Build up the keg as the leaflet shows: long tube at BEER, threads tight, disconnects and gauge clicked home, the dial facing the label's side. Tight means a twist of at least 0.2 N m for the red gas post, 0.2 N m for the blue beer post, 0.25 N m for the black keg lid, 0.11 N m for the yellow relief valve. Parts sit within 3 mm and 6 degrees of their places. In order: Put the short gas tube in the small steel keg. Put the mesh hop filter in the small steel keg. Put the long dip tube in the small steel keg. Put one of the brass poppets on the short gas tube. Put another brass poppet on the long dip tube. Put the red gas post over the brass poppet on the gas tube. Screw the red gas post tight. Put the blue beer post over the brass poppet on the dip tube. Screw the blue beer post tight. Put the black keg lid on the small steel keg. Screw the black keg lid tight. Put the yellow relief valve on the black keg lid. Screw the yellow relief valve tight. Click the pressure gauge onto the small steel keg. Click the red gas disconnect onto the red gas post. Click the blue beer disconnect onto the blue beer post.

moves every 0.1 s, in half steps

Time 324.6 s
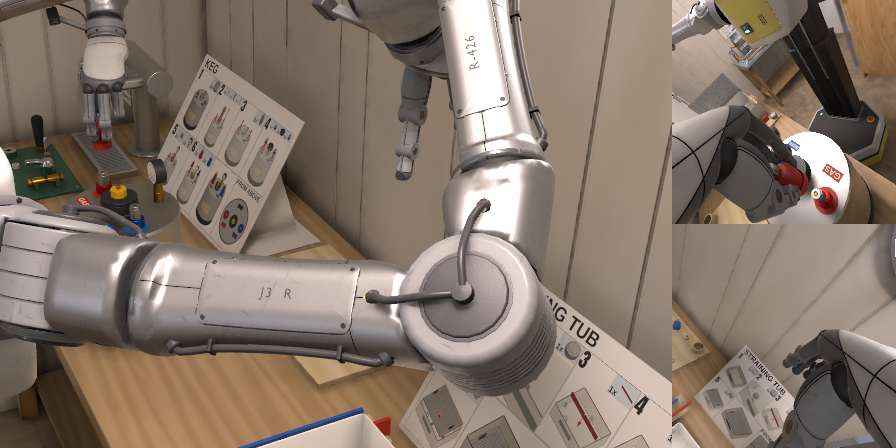C528 R532609498500600500571500571104t509490633i525612635m507613635r489613631e530601407 L411665632500600500486500599016t516466633i527433635m505434635r489453560e335624619

L493548500502508501500t501473489
L497530498502506501500t501473489
L498518496t501473489
L499506497t501473489
Lt501473490
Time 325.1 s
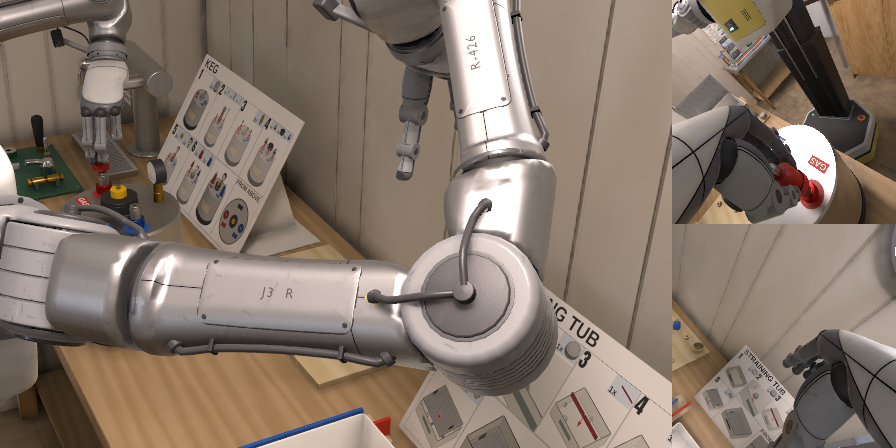C528 R532609498500600500571500571104t509490633i525612635m507613635r489613631e530601407 L410673632500600500491500600017t516467633i526433635m507434635r489453560e336628618

Lt501473490i497515495
L498498499t501472490
Lt501472489
Lt501472489i498516494
Lt501473489
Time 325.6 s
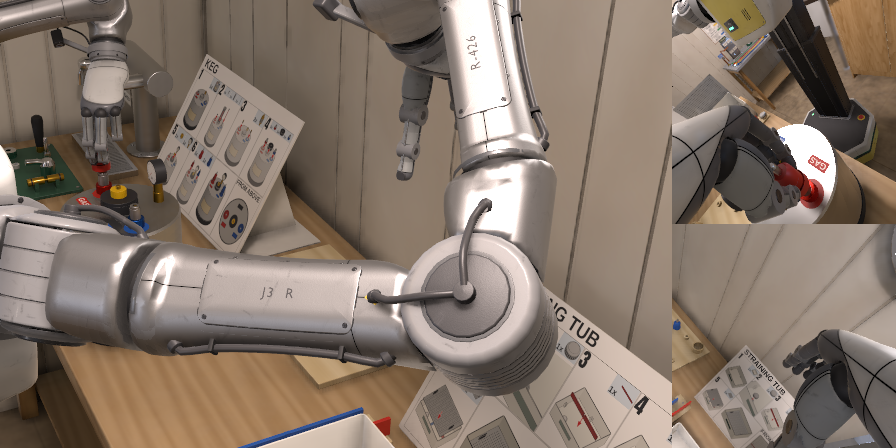C528 R532609498500600500571500571104t509490633i525612635m507613635r489613631e530601407 L410673632500600500491500600017t516467633i526433635m507434635r489453560e336628618

Lt501473489
L499500497t501473489
Lt501473489
Lt501473490
L499498497t501473490
Lt501473490
Lt501473490
Lt501473490
L501498498498500499500t501472490m499512495
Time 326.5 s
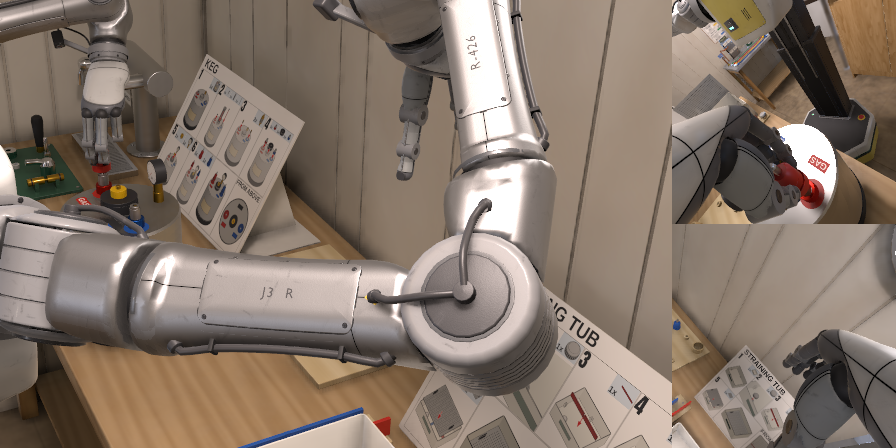C528 R532609498500600500571500571104t509490633i525612635m507613635r489613631e530601407 L410674632500600500491500600017t516467633i527434635m507434635r489453560e336628618

L502500497t501472490
L499502497t501472489
L499504497t501473489
L498506499t501473489
L498508499t501473489
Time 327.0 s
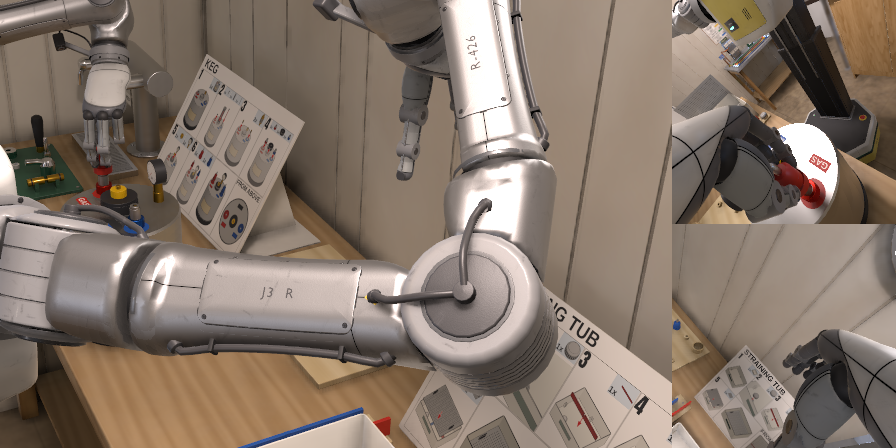C528 R532609498500600500571500571104t509490633i525612635m507613635r489613631e530601407 L411675632500600499491501600017t516466633i527433635m507434635r489453560e336629618

L498508499t501473489
L499508497t501473489
L498508496t501473489
L497508498t501473489m500513494
L498508499t501473489
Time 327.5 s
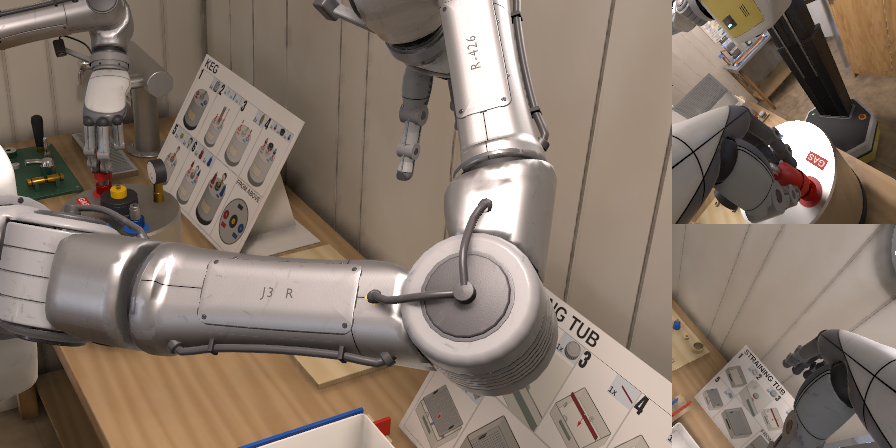C528 R532609498500600500571500571104t509490633i525612635m507613635r489613631e530601407 L411677632500600499491501600017t516466633i527433635m507434635r489453560e336630618

L498506499t501473489
L499506497t501473489
L499508497t501473489
L498508499t501473489
L498504499t501473489
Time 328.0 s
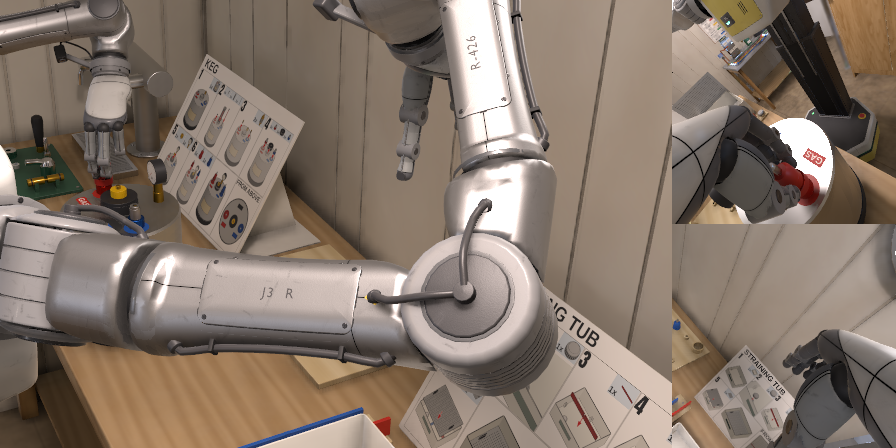C528 R532609498500600500571500571104t509490633i525612635m507613635r489613631e530601407 L411680632500600499491501600017t516467633i527433635m507434635r489453560e336632618

Lt501473489
Lt501473490
Lt501473490
Lt501473490
L498502499t501473490
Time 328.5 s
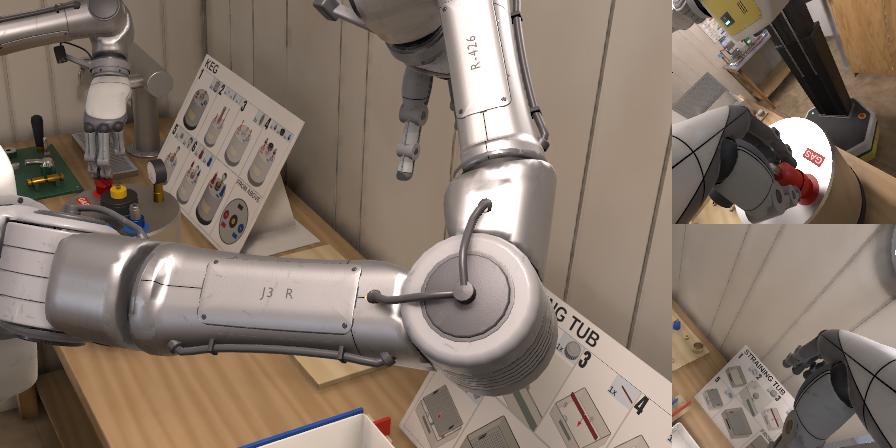C528 R532609498500600500571500571104t509490633i525612635m507613635r489613631e530601407 L411680632500600499491501600017t516467633i527434635m507434635r489453560e336632618

L498506499t501473490
L498510499t501473490m499512495
L498512499t501473490
L498516499499500502500t501472490
L498518499t501473490
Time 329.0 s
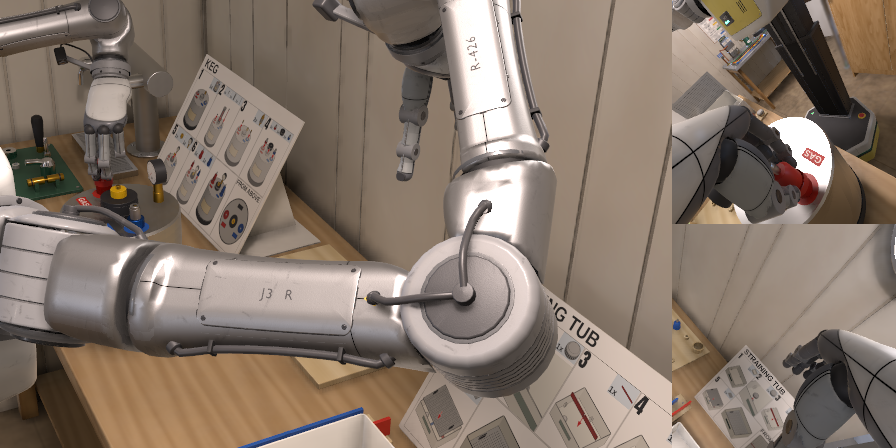C528 R532609498500600500571500571104t509490633i525612635m507613635r489613631e530601407 L411681632500600499491501600017t516467633i527434635m507434634r489453560e337632618

L498518499t501473489
Lt503472489i497514495m499513494
Lt503472489
Lt503472490
L498512499t503472490
L498506499t503472490
L498502499t503472490
L498498499t503472490
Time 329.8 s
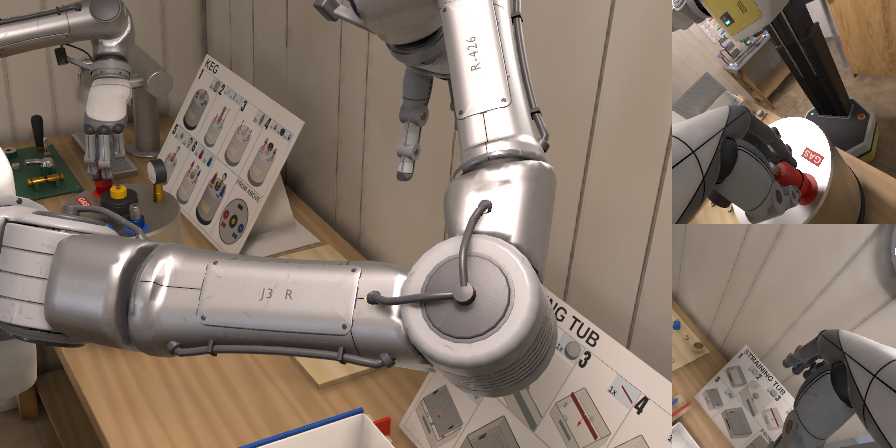C528 R532609498500600500571500571104t509490633i525612635m507613635r489613631e531601407 L411681632499600499491501600016t516467633i527434635m506435634r489453560e337632618

L498494499t503472489
L498492499t503472489
L499492497t503473489
L499490497t503473490
Lt503473490
Lt503473490
Lt503473489
Lt503473490
Lt503473490
Lt501486496i498507498m500507497
L499494497t500500499i500501500m500501500
Lt500501500i500499500m500499500
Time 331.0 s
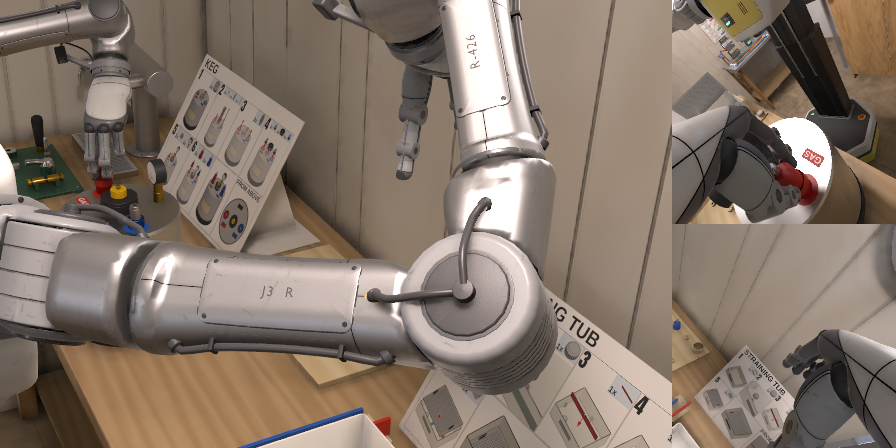C528 R532609498500600500571500571104t509490633i525612635m507613635r489613631e530601407 L411680632499600499491501600018t516467634i527433635m506434635r489453560e336632618

L499496497
L498494499t500500499i500499499m500499499
L498490499t500500499
L498482499t499504500i500495500m500495500
L499472497t499508501i500491500m500490500r500502505
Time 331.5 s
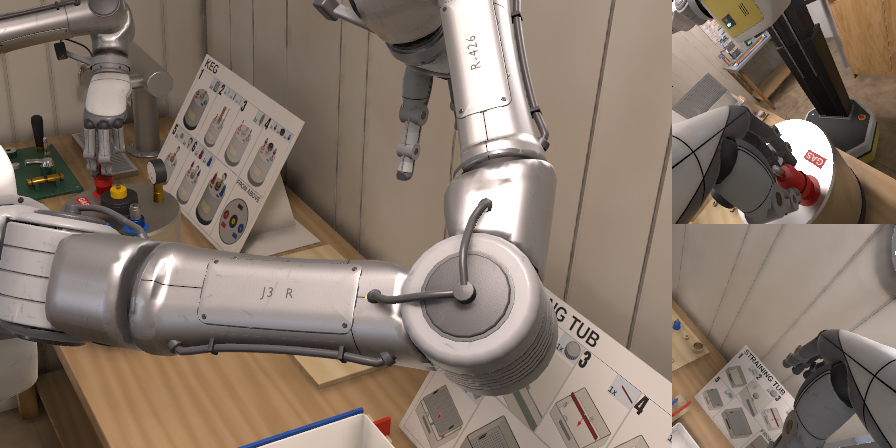C528 R532609498500600500571500571104t509490633i525612635m507613635r489613631e530601407 L411678632499600499491501600023t515470633i527430635m506431635r489453560e337631618

L499456497500496500500t498510501i499488501m501488501r500503507
L499436497500488500500t498511500i499489500m501488500r500502508
L516422498500474500500t499509500i499491500m501491500r500501506e498458503
L543418497500458500500i499495500e513462506
L572436497500446500500r500500502e526478508
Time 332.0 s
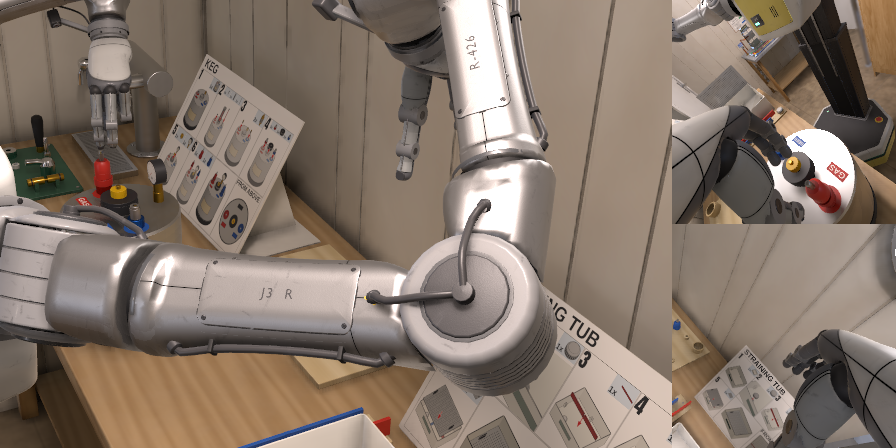C528 R532609498500600500571500571104t509490633i525612635m507613635r489613631e530601407 L415662632499600499473501596053t513484634i526415635m507415635r489456570e336623619

L596470497501442498500r500500501
L608502497501440498500r500500501
L610522497499442497500
L609534496499442497500
L606540496502440497500
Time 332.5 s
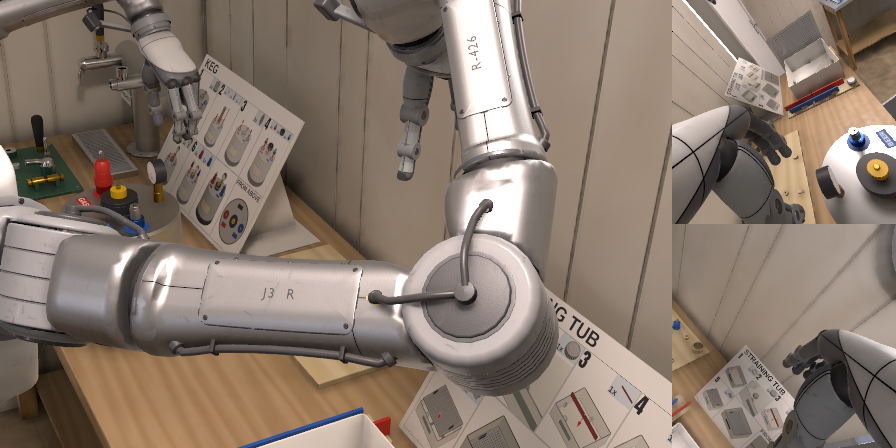C528 R532609498500600500571500571104t509490633i525612635m507613635r489613631e530601407 L442662631499600498428501570055t513485634i526414635m507414635r489456571e347625621

L603546494504440498500
L603550494502442497500
L602554496502442497500
L600556497502440497500
L600556495504440498500
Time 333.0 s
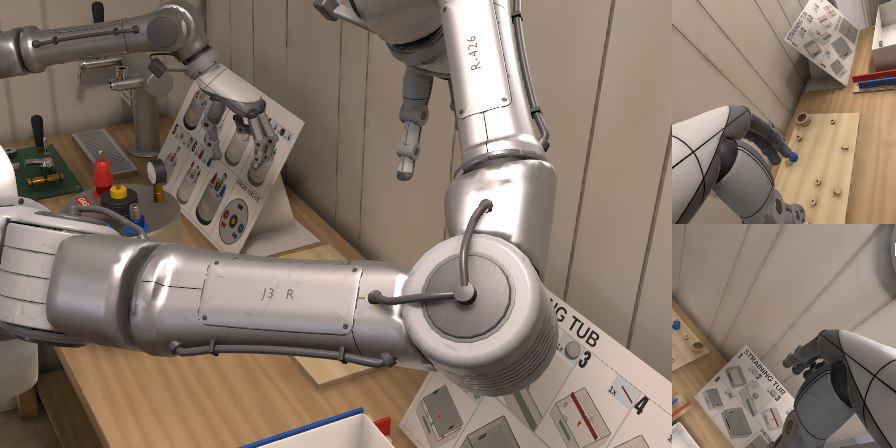C528 R532609498500600500571500571104t509490633i525612635m507613635r489613631e530601407 L469675631499600498403499523055t513485634i526414635m507414635r489456571e361633621

L598558494504442498500
L597560495504442498500
L594562496504442498500
L594564496504442498500
L594568496504440498500
